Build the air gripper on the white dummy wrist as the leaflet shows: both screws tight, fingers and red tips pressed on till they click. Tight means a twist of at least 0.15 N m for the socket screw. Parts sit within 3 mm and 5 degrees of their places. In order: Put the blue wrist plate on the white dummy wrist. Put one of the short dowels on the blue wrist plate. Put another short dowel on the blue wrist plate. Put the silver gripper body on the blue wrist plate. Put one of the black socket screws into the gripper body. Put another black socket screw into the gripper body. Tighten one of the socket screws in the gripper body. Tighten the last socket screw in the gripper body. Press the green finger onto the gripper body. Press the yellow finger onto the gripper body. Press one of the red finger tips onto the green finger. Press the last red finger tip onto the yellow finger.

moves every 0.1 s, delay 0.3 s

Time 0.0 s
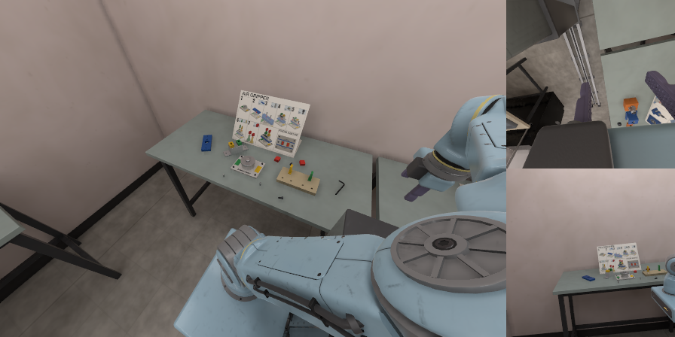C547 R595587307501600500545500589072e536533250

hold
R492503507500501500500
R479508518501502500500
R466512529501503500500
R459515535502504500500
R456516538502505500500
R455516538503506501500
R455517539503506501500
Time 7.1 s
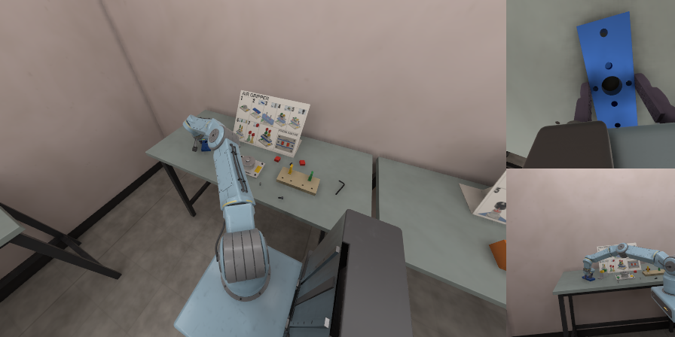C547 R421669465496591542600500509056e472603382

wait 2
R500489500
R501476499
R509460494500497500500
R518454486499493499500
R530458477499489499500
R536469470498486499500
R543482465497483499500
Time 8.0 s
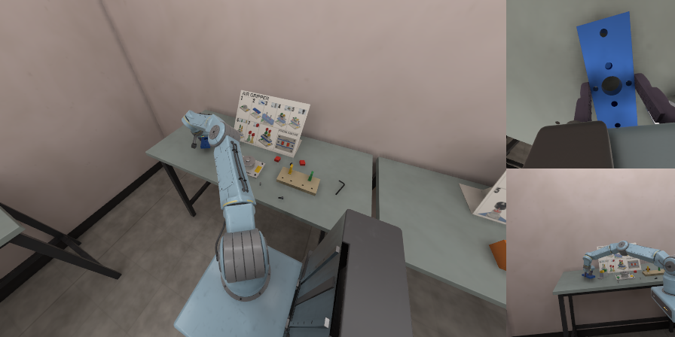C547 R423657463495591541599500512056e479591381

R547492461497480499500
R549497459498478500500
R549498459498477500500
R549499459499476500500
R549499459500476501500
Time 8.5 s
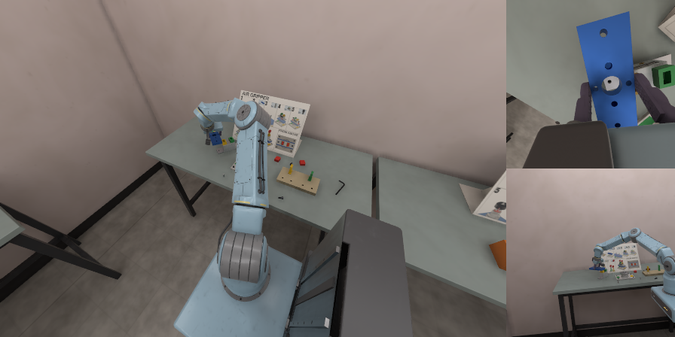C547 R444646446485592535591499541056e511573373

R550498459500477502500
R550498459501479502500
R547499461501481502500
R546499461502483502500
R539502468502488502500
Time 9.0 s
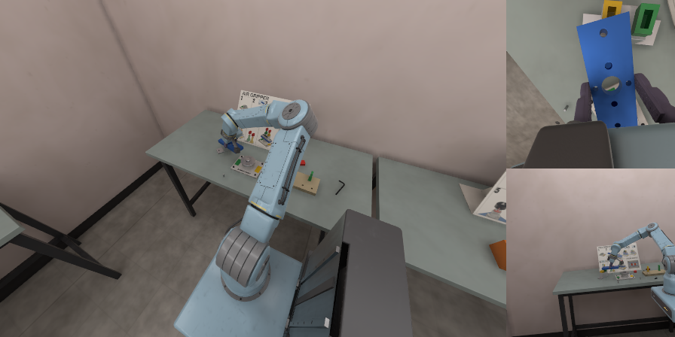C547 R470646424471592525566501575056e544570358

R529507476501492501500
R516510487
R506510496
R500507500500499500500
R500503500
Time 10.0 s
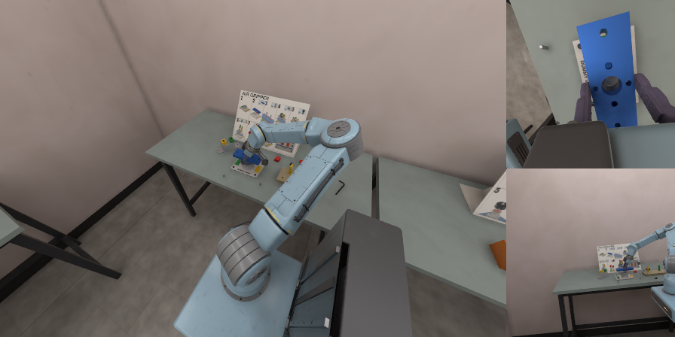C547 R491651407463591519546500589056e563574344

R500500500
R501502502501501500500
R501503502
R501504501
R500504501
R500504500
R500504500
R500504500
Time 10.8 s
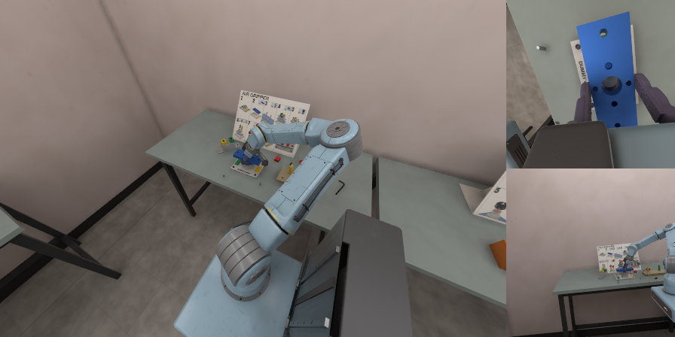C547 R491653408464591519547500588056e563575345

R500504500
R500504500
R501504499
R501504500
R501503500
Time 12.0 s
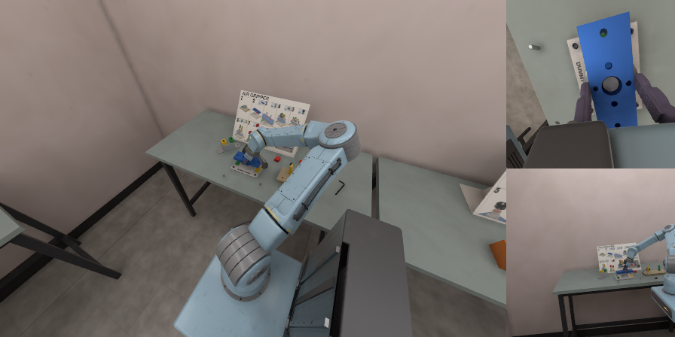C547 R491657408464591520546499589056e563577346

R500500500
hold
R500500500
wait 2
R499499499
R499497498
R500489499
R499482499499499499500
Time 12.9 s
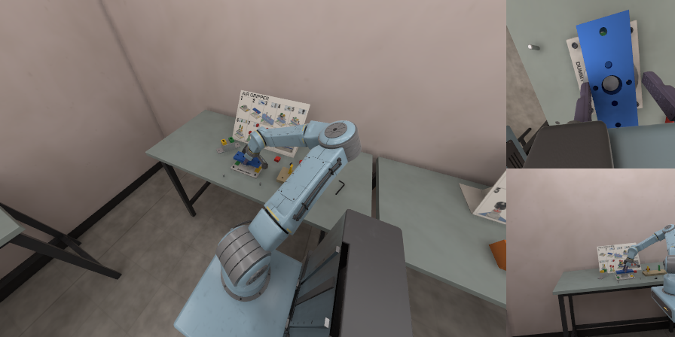C547 R491657408464591520547499588068e563576346

R489481495498496495500
R477485489497493489500
R466496483495489483500
R459505479494487480460
R458508479493487482460
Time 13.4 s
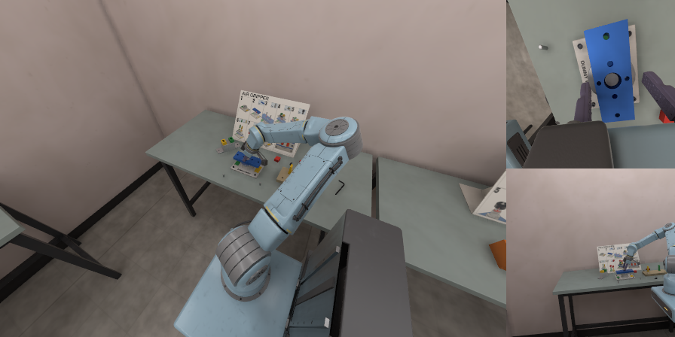C547 R488650406468593517544499590068e556568347

R461508480493489484460
R471511486495492489467
R482513492498495494500
R493512496499498498500
R497509498
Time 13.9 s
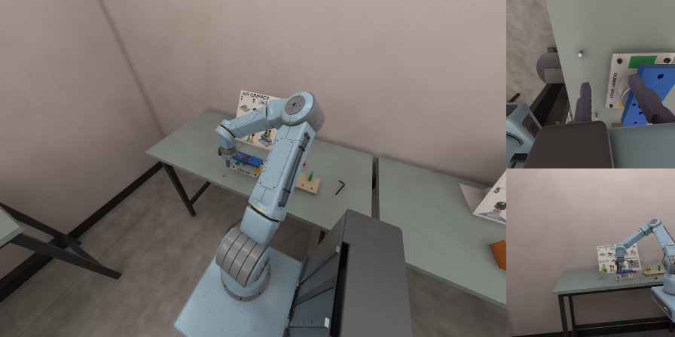C547 R467652396496600502523499597037e529561360

R500506500
R500503500500500500500
hold
R500500500
hold
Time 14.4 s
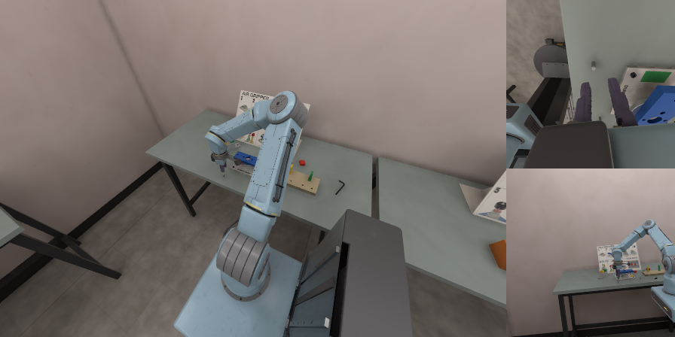C547 R464657394500600500520500598024e526563363

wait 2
R497513500
R495525501500500499500
R496525502
R499517502500500500500
R500509501
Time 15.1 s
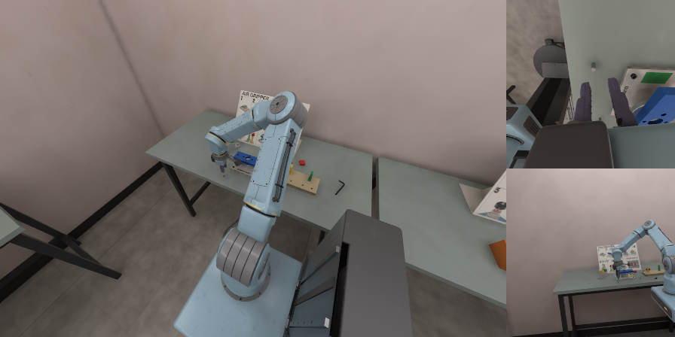C547 R463661394500600500520500598024e524567366

R500503501
hold
R501500500500500500476
hold
R500500500
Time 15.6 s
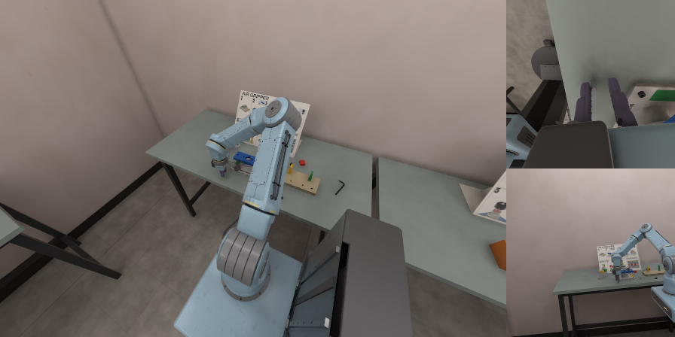C547 R462668395500600500520500598024e523570368

hold
hold
hold
hold
hold
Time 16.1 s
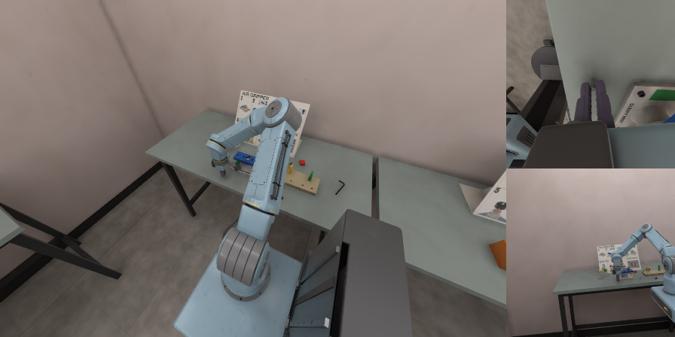C547 R462668395500600500520500598007e523570368

R500489500
R501477501
R507466505
R515460512
R528466523
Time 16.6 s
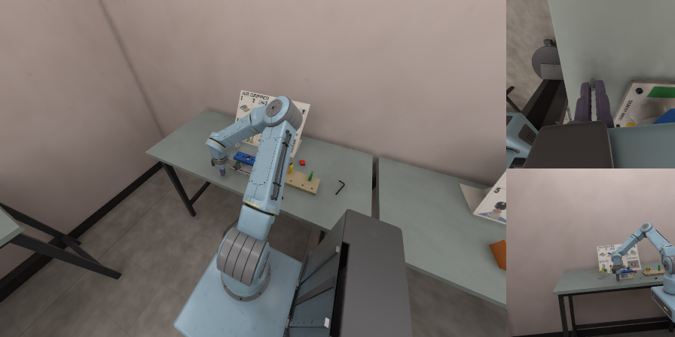C547 R462663395500600500520500598006e524567366

R539477532
R544485535500501500500
R542489533
R533495526
R523503518
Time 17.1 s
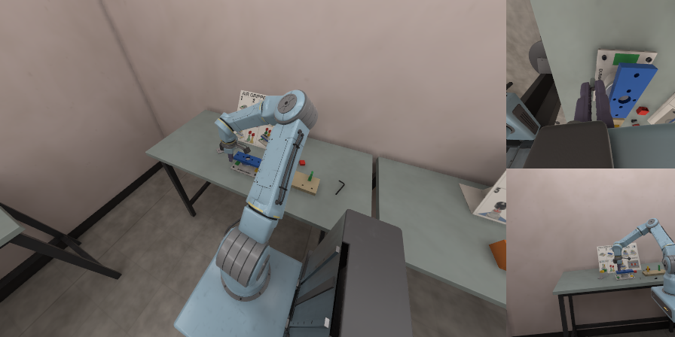C547 R478647408500600500521500598006e533561358

R512507509
R503509503
R499507500
hold
hold
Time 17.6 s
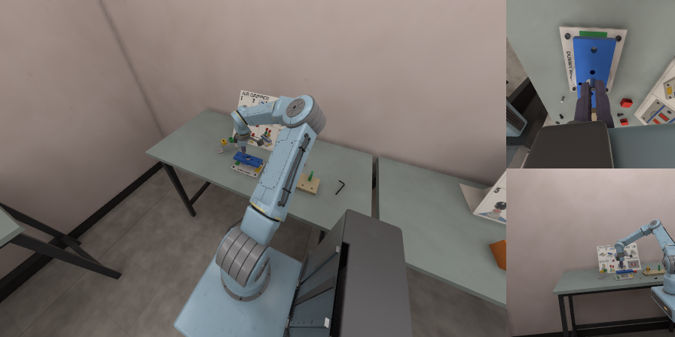C547 R489648416500600500521500598006e537565359

R500500500
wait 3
R500501500
R499503501
R498505501500501501500
R499505501
R500505500
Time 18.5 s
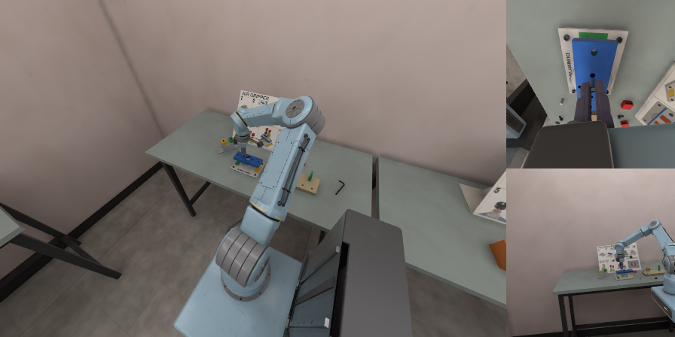C547 R489650416500600500521500598006e537566359

R500505500
R500505500
R500505500
R500505500
R500505500
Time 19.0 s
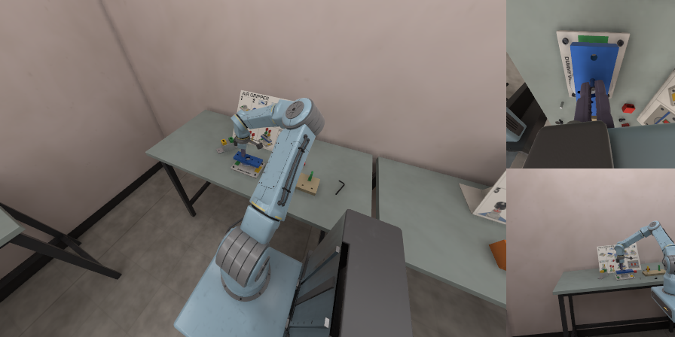C547 R489652416499600500522500598006e537567360

R500503500
R500503500
hold
hold
R500502500
R500500500500500500510
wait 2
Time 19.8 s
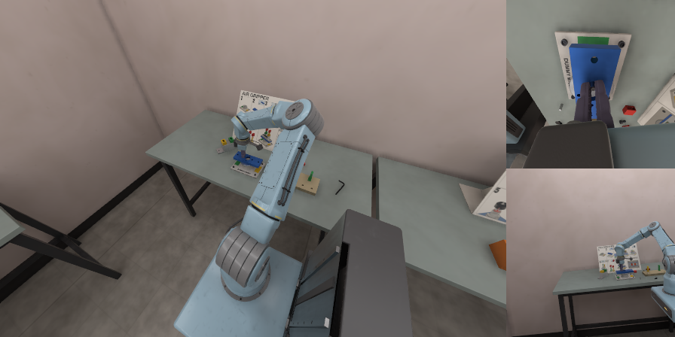C547 R489654416500600500522500598006e537568361

hold
hold
hold
hold
R500499499
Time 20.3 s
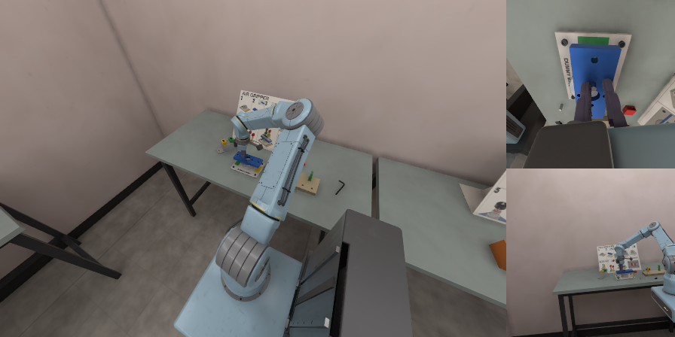C547 R489654416499600500522500598017e537568361

R500497498
R500487499
R502479497
R510482483500503500500
R520491466500507500500
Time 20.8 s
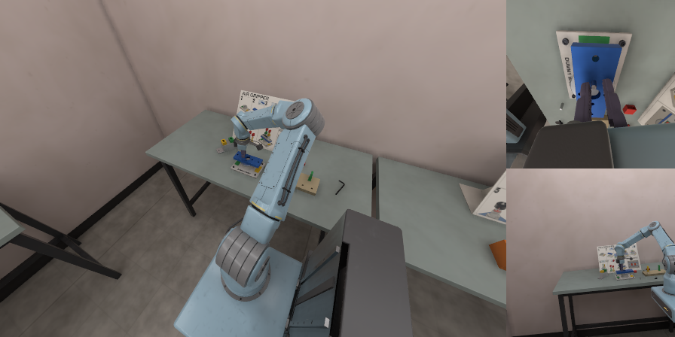C547 R489651416499600501522500598017e537566360

R527501454500510500500
R530509449499511500507
R530512448499510500500
R528513451499509500500
R522514461499507500500
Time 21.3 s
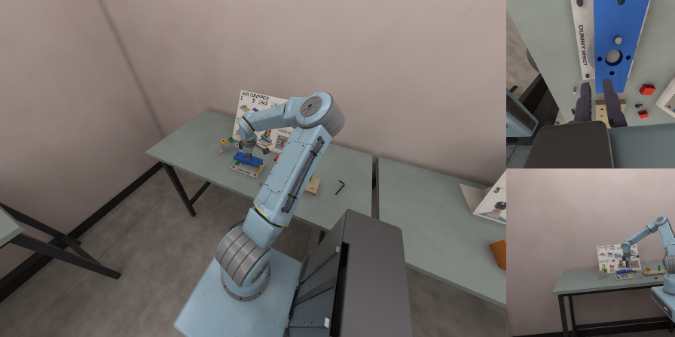C547 R499648398500600501534499594020e547557345

R516515474500505500500
R508514487
R502511495
R500507500
R500504500
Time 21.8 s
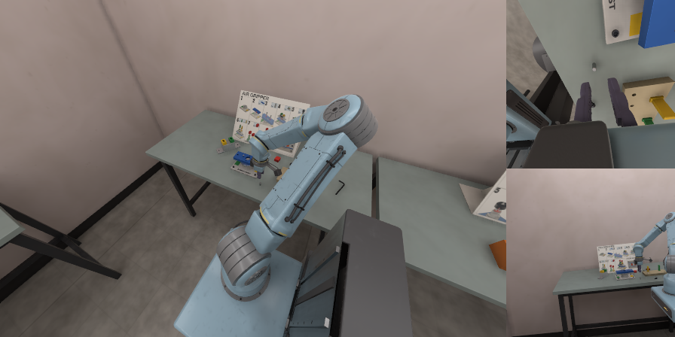C547 R510656380500600501545499589024e554554334

R500501500
hold
hold
hold
hold
R500513502499500500500
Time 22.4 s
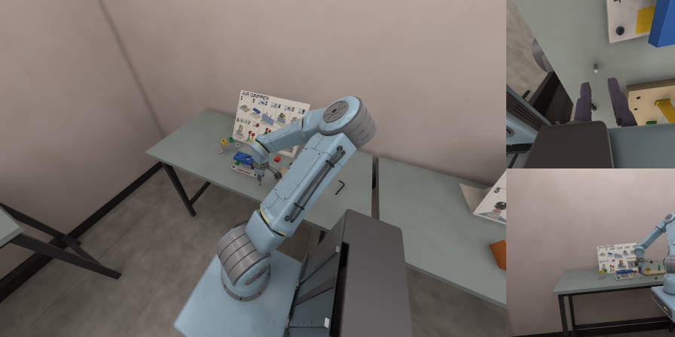C547 R510658379500600500545500589024e555555335

R500525503
R500525504
R500517502
R501508501
R501503501
R500500501
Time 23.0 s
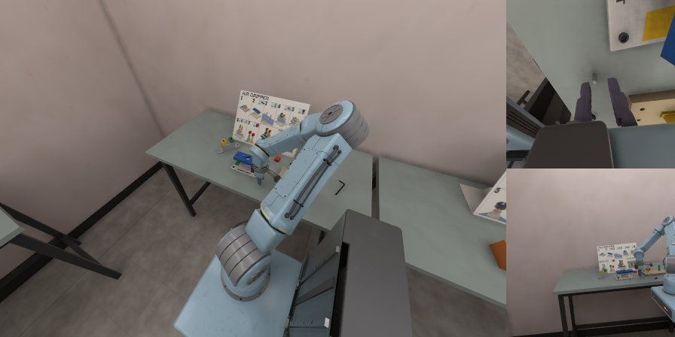C547 R510666381500600499545501589024e555561342

hold
R500500500500500500476
hold
hold
hold
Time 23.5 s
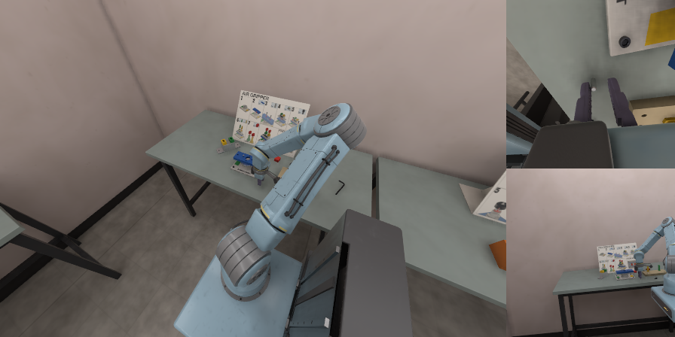C547 R510668381500600500545500589024e556562342

hold
hold
hold
hold
R500490500
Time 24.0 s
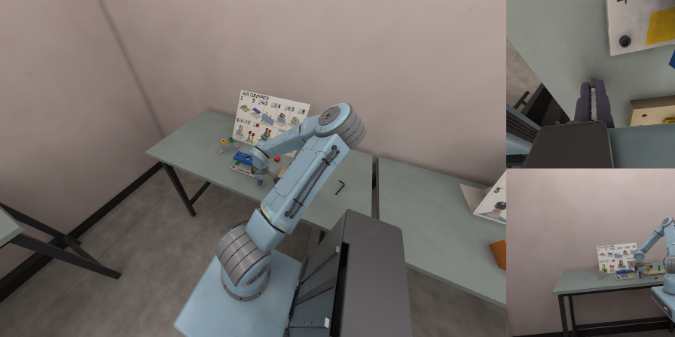C547 R510668381500600500545500589006e556562342

R500478502
R498466507
R495461515
R489467530
R485477544
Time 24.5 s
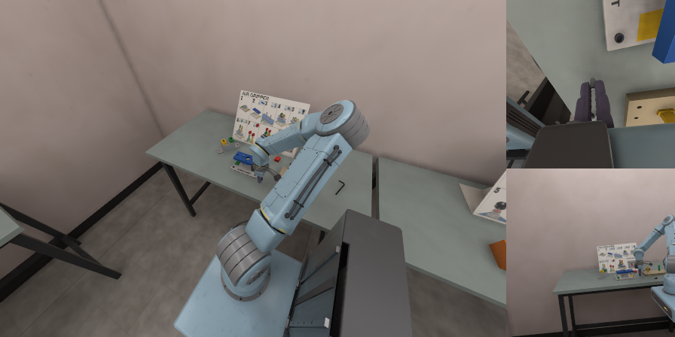C547 R510659382500600500545500589006e554557338

R482484550500501500500
R483487546
R487495536
R492504525
R496508513
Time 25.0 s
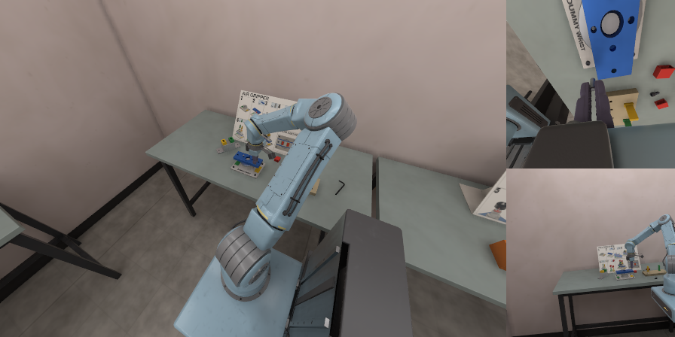C547 R502646404500600499546501589006e546558346

R499508504
R500506499
R500503499
hold
hold
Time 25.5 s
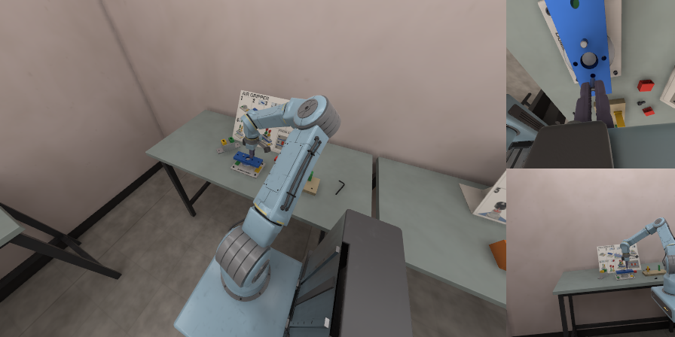C547 R500649410500600500546500589006e544562352

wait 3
R501501500
R501503500499500500500
R501505500
R500505500
R500504500
R500504500
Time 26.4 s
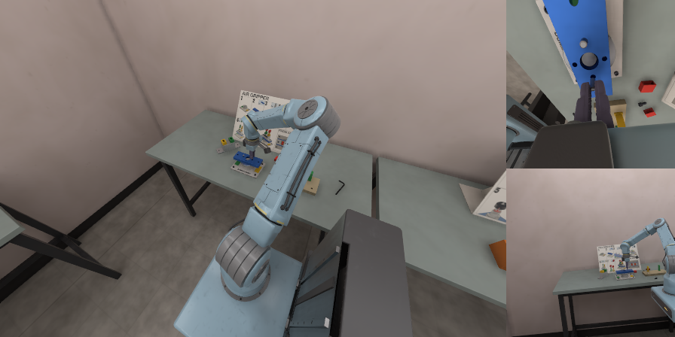C547 R500650410500600499546501589006e544563353

R500505500
R500506500
R500506500
R500505500
R500504500
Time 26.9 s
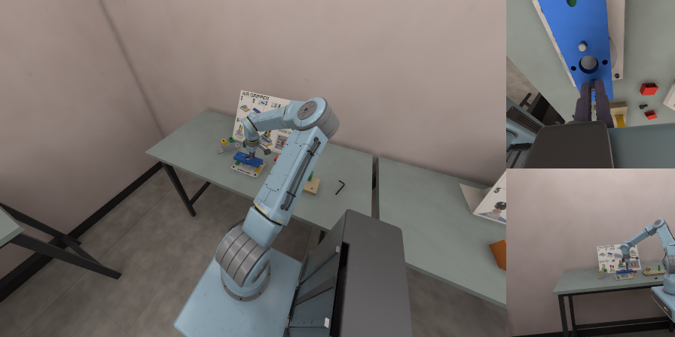C547 R500653410500600499546501589006e544564354

hold
hold
R501501500
R501500500500500500511
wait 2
R500500500
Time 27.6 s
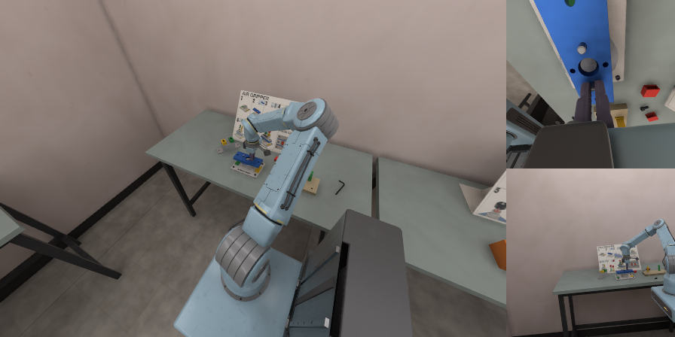C547 R500654410500600499546501589007e544564354

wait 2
R499499499
R499497499
R499488499
R498479502500498500500
R489477512500491500500
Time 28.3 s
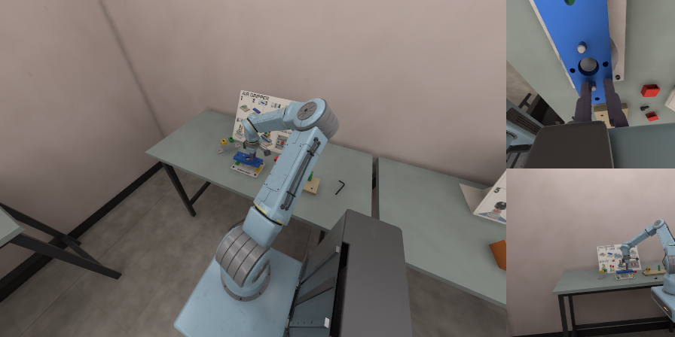C547 R500653410500600499546501589017e544564354

R479481525500483500500
R469489536500474500500
R464495541500469500540
R462499543500467500540
R461499544501466500540
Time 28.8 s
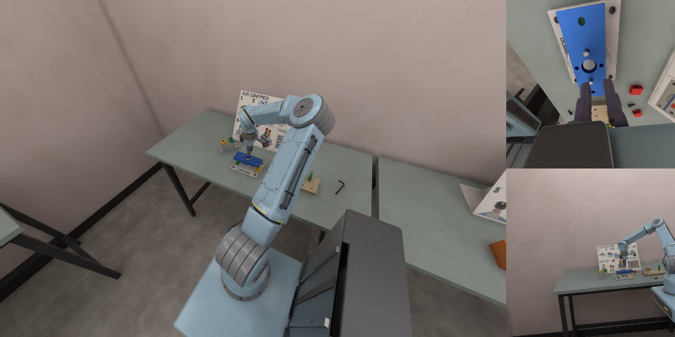C547 R494644417500600499529501596017e537564358

R462498543501468500540
R465499541501472500540
R472505533500480500540
R481509523501488500500
R491510512501494500500
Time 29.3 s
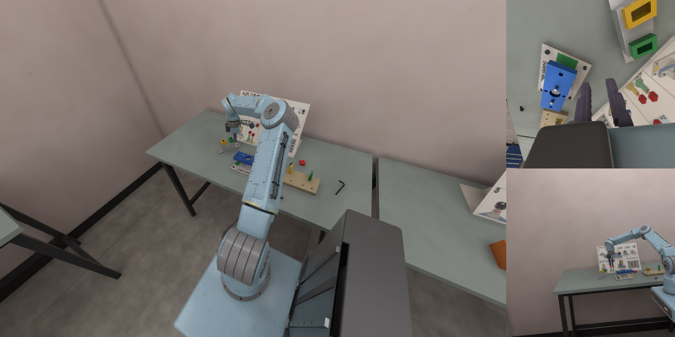C547 R473642440501600499470501595032e514577375

R498509504
R500506500
R500504500
hold
hold
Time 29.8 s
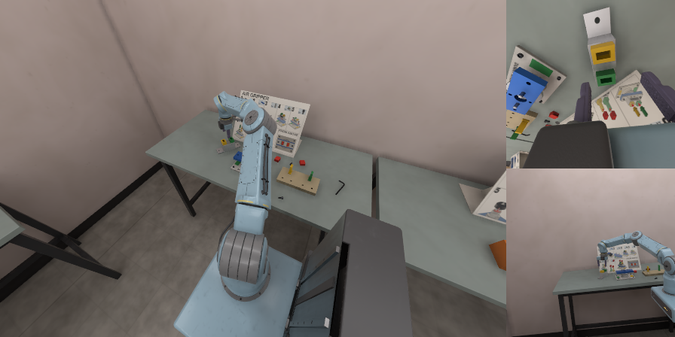C547 R466646448501600500455501589066e507584379

hold
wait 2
R500510499
R499521498500501501500
R499527499
R499525499
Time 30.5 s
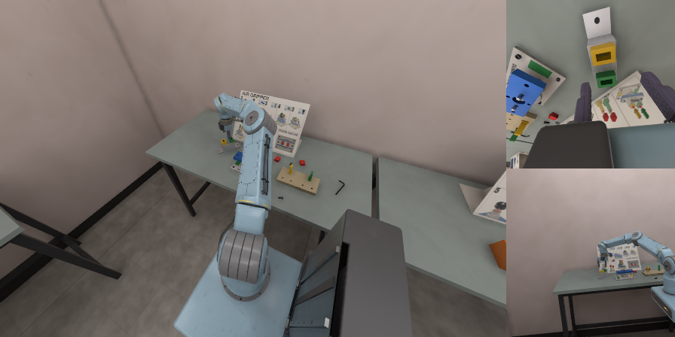C547 R466648448501600500455500589066e507585379

R499525499
R500523501
R500517501
R499511501
R499506501
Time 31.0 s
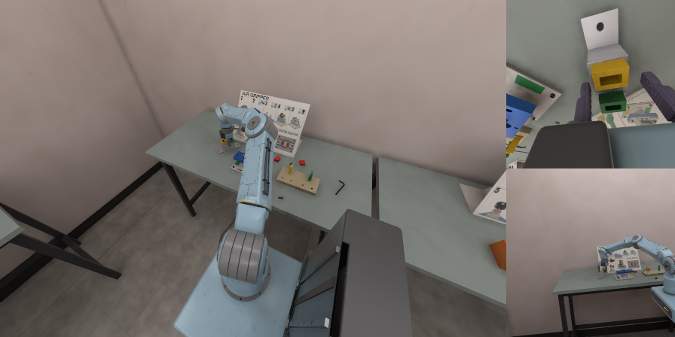C547 R466662448500600500455500590066e508592381

R499503502
hold
hold
R500500500500500500460
R500500500500500500460
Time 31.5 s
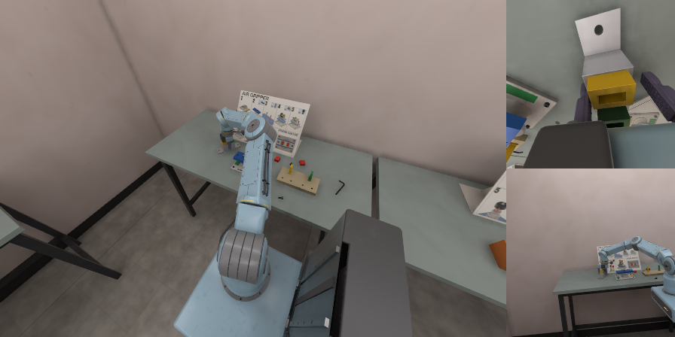C547 R466665449500600500456500590066e508594382

R500500500500500500460
R500499500500500500460
R500499500500500500460
R500500500500500500490
R500500500500500500490
